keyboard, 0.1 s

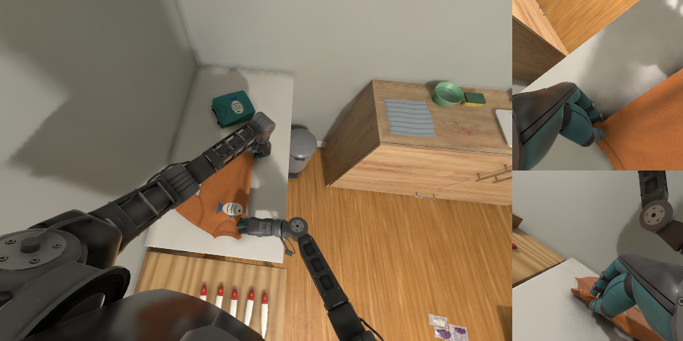R -53 808 56, -61 79 6, -79 -61 8, 3, tips 14 38 124, 22 55 126, 4 57 125, -13 55 122. L -17 806 387, -61 79 6, -79 -61 8, 0, tips 14 -40 124, 22 -54 126, 4 -56 125, -13 -54 122. Base. Camera 834, 0 93 36, 100 0 0

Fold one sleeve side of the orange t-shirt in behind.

R> z23 thumb 0 -2 0 index 0 2 -1 middle 0 2 0 ring 0 0 -1 L> z27 thumb 0 3 0 index 0 -3 -1 middle 0 -3 0 ring 0 1 -1
